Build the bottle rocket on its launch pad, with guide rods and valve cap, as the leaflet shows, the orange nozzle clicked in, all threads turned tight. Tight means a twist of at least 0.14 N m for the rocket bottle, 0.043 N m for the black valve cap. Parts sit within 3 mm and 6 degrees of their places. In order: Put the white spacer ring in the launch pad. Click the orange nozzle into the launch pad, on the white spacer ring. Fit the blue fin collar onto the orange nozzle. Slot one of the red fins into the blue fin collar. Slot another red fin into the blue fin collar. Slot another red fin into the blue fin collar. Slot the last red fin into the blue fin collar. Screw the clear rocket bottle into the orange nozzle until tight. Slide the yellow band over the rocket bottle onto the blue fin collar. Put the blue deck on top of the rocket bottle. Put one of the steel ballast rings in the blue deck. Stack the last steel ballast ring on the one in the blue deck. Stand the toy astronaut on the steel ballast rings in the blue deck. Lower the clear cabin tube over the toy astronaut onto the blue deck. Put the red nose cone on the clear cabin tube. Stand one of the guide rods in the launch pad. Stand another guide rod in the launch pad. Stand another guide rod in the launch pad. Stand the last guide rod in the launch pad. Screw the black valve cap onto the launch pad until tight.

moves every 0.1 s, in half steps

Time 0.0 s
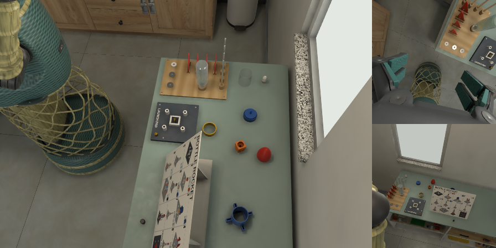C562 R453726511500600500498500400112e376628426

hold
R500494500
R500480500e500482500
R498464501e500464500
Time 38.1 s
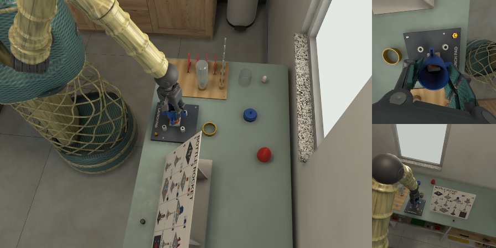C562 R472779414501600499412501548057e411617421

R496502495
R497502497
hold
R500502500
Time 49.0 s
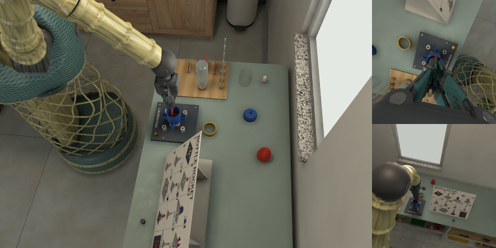C562 R472757408501600500401501512003e392610410

R488526432e503514463
R493548458e527520479
R496554482498500501500e539520491
R498552494e539520498
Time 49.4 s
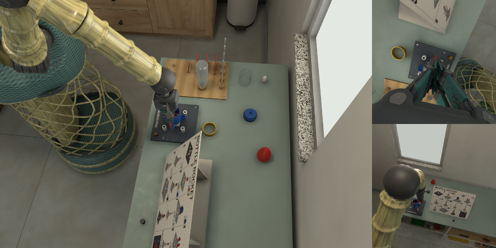C562 R471767399500600500401500512003e395614403

R499544498e534518500
R500534500e527514498
R501520502e516508499
R499510503e508504499
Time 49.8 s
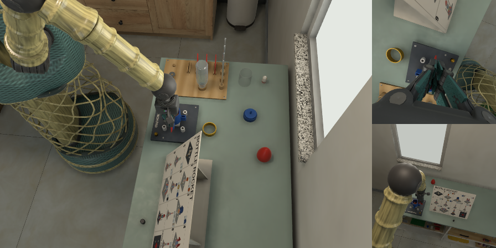C562 R471774399500600500401500512003e402617403

R499504503e504502499
hold
hold
hold
hold
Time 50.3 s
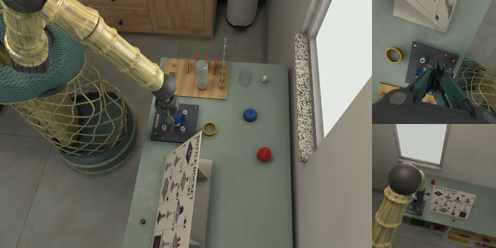C562 R471774399501600500401501512003e402617403

R498502501
R498506501
R499508503499500503500
R499510503
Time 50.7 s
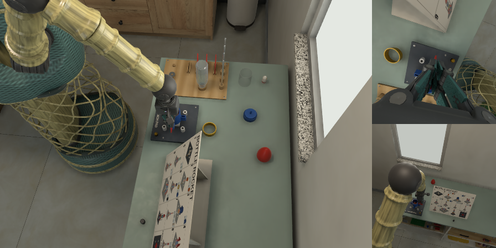C562 R470776399500600499401500512003e403618403

R499510503
R498510501
R500510500
R500512500
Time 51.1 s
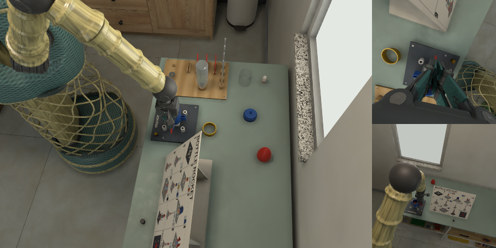C562 R470778399499600499401499512003e406619403

R500510500
R500510500
R498510501
R498510501
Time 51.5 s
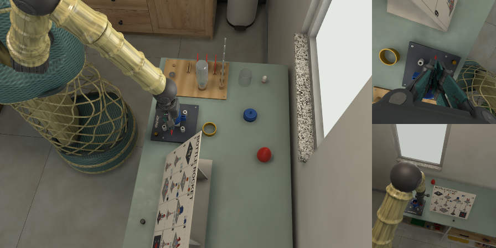C562 R470781399499600499401500512003e408620403

R500508500
R501506502
R501504502
hold
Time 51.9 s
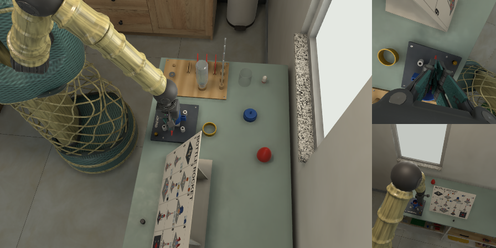C562 R470782399499600499401499512003e409621403

hold
R500500500500500500516
hold
hold
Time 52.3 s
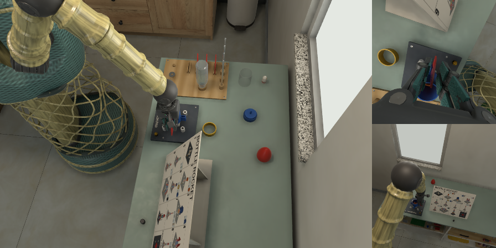C562 R470782399499600499401499512022e409621403

hold
R499490503
R498474501
R498456501
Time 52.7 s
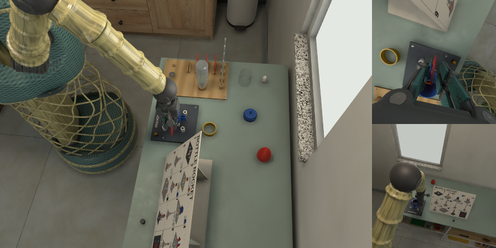C562 R470778399499600499401499512022e407620404

R499442503
R504442520500500500504
R509454546e475478525
R512472574500500500500e494484540
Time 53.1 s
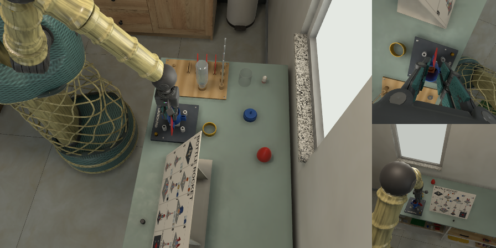C562 R471767406500600499401500512026e399614407

R516486594e512488555
R517494604e520492563
R518496606e521496565
R517498604e521498565
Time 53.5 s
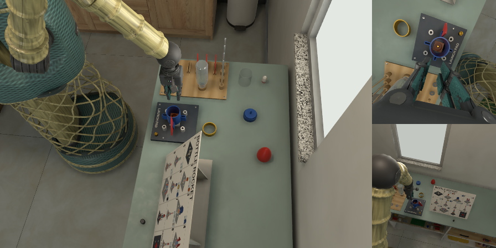C562 R475766429500600499401500512026e403612421

R518496606e519498563
R518496606e518500561
R518496606e515502560
R520496605e515504560
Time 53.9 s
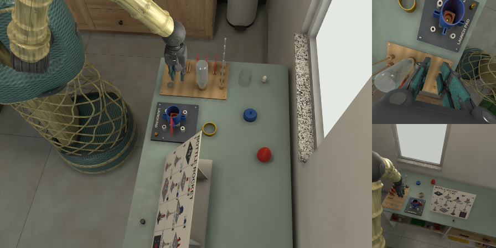C562 R479765452500600499401500512026e407612437

R523498604e517508560
R535498600e523512558
R546496595e526518555
R556500587e533524550
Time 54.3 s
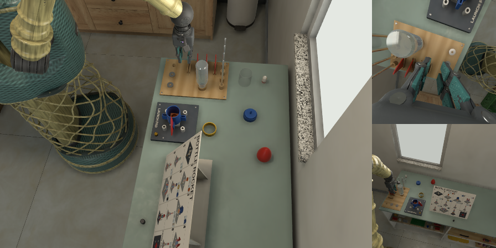C562 R487765473500600499401500512026e411614451

R562508581e540530546
R555524564501500497500e546534538
R539542542
R522548522
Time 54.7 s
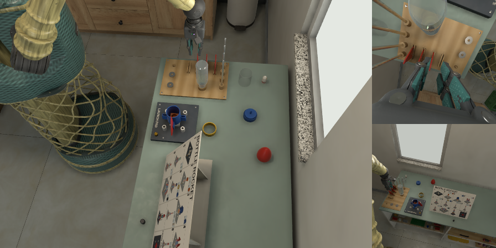C562 R497771486500600499401500512026e421622460

R509542508
R503530501
R498518501
R500508500
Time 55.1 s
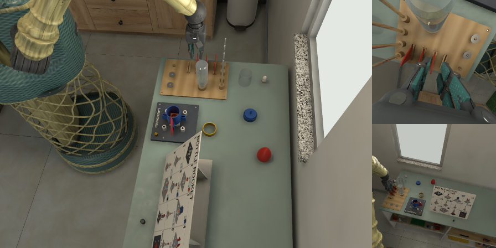C562 R498777486500600500401500512026e425626463

R500502500
hold
hold
hold
R502512499
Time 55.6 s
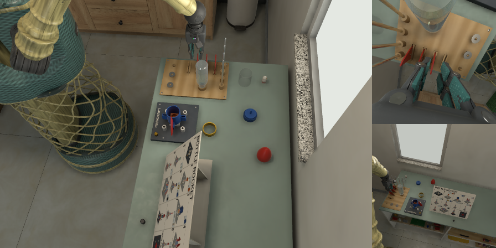C562 R498778486501600500401501512026e426626463

R502526499
R502540499
R500544500
R498542501
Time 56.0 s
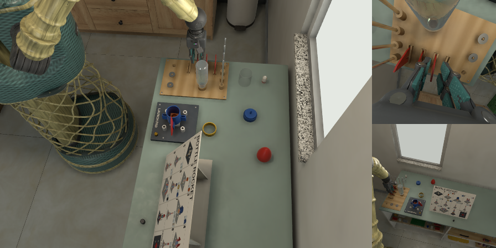C562 R498786486501600500401501512026e430630464

R498536501
R500524500
R500514500
hold
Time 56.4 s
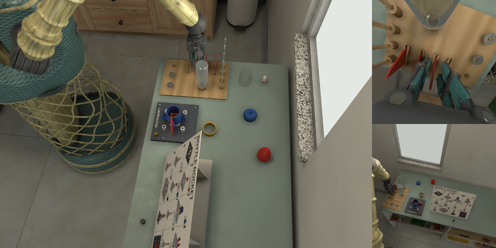C562 R498791486501600500401501512026e433634465

R498502501
R500500500500500500474
hold
hold
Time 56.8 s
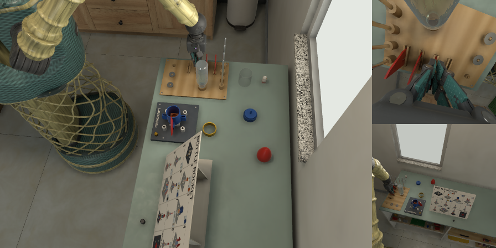C562 R498792486501600500401501512003e434634465

hold
hold
hold
R498484501e492490490
R498468501
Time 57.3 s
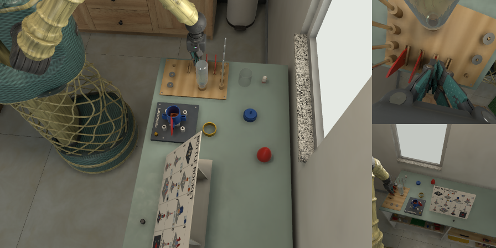C562 R498789486501600500401501512003e433633465

R492456496500498500500
R484454490500492500500
R460460473500480500500
R434470452501466502500
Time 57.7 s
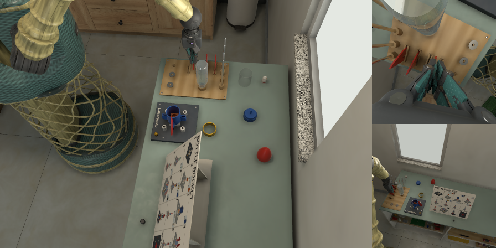C562 R494781483501600500400501504003e426626460

R423476439501456502500e459460421
R429478431500452500500e459466412
R448480424498450501500e465476406
R469478420499448503500e473486399
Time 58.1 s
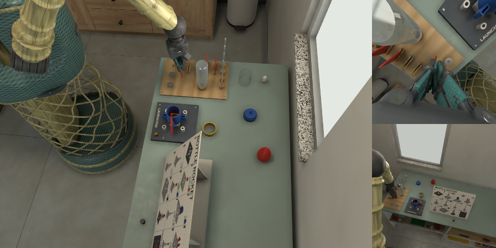C562 R478775466501600500407501464003e417618441

R493478414499448503500e480496395
R509480411499450503500e483506390
R515480411498450501500
R518480412500448500500
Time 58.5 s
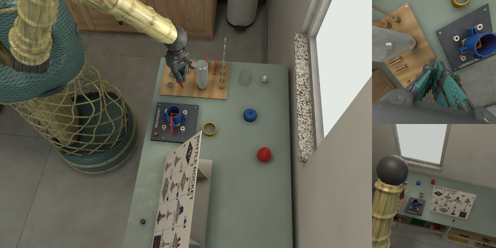C562 R480771447500600500427500432003e412619417

R519478412500448500500
R519480410498448501500e475528390
R517480410498448501500
R519480412498450501500
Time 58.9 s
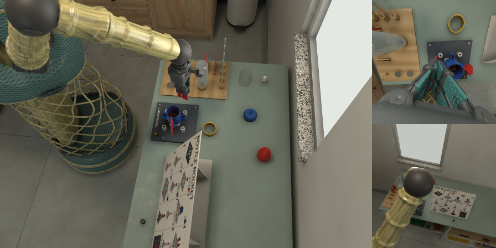C562 R484766427499600500459500409003e406625392

R518482414500452500500e470538409
R516490421500454500500e474542414
R511514444498468501500e495536447
R508536472498484501500
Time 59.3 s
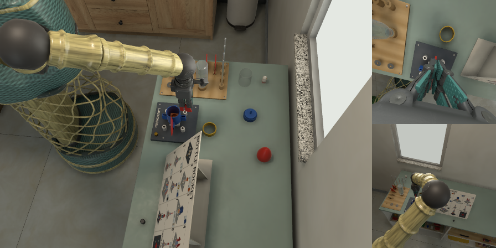C562 R487767412499600500486500401003e401633374

R503542495498494501500
R501536502
R498522501
R498514501
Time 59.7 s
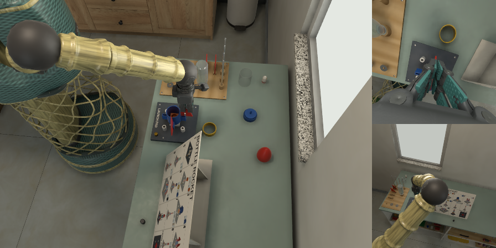C562 R487774412499600500488499401003e406636375

hold
hold
hold
R500498500
hold
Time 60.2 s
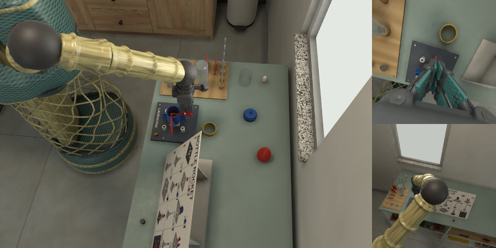C562 R487774412499600500488499401003e406636375

hold
hold
R498502501499500498500
R500506500
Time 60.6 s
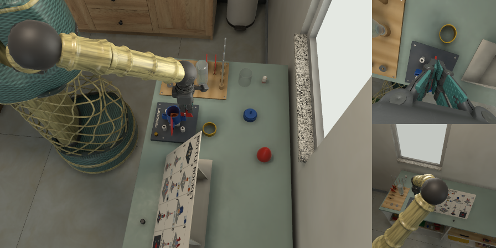C562 R487775412499600499488499401003e406636375

R500510500
R500510500
R500510500
R500510500e504508492
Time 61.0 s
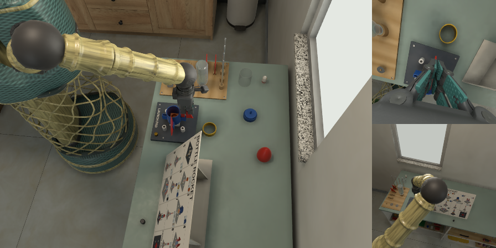C562 R487777412499600499488499401003e408636376

R498510501e504508492
R498510501e504504501
R501512502499500498500
R501512502
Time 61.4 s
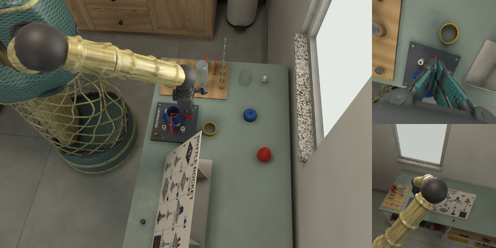C562 R487780412500600499488499401003e409638375

R501510502
R500508500
R500508500
R498506501
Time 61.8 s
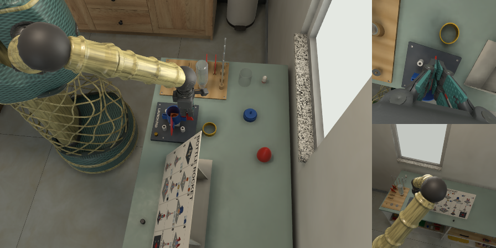C562 R487782412500600499488499401003e410638376

hold
hold
R501500502
hold
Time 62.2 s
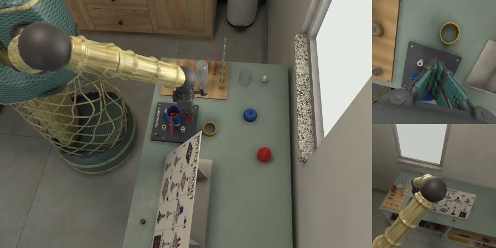C562 R487782412500600499488499401003e410638376

hold
hold
R500500500500500500516
hold
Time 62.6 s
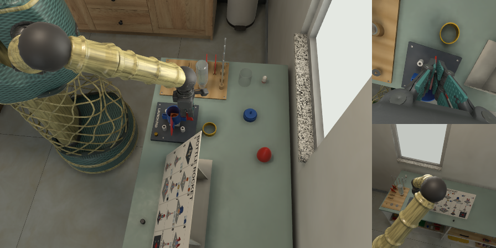C562 R487782412500600499488499401006e411639376

hold
hold
R498490501
R498472501
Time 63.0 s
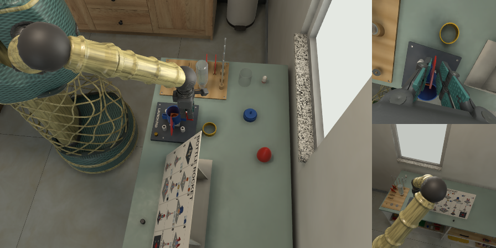C562 R487781412500600499488499401022e410638376

R499452503
R499438504e465482488
R497444522500510500504
R491462549500526500500
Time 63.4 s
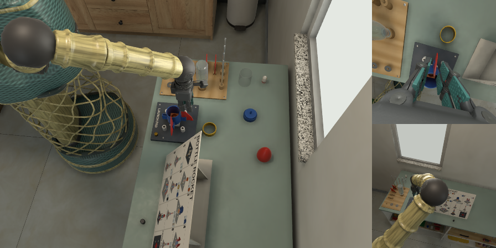C562 R486770414501600500485500401024e404634376

R485478576500540500500
R482490592500548500500e520456588
R479498597501550502500e525460597
R480504595501552502500e523464604
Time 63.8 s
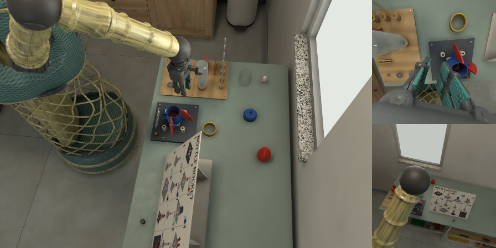C562 R482768435500600499449500414026e407624395

R481504597500552500500e518468608
R480502599500552500500
R480500599502552499500
R483500596502552499500
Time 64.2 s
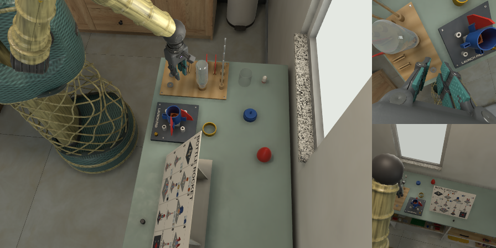C562 R478768456501600499419500441026e411617421

R493502593502552499500e508488601
R508502590502552499500e513498592
R534502579503552501500
R563502570503550501500
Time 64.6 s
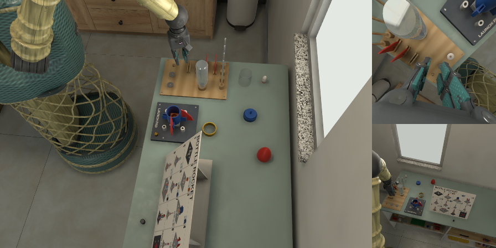C562 R483769475500600500403500477026e413615443

R586504556500546500500
R600502541500540500500e547536554
R597508532502534499500e551542534
R583518521501528497500e547542529
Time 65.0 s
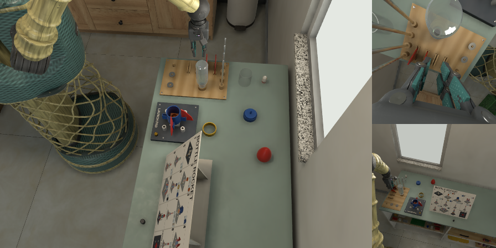C562 R503771484500600500400500506026e424623456

R557528513501518497500e540536525
R528532508e530528515
R509528501499502498500e519518506
R501518497e509510501
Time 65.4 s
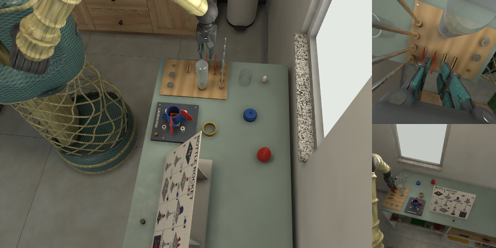C562 R508776485500600500401500512026e431630460

R499510498e504504501
hold
R498500501
hold
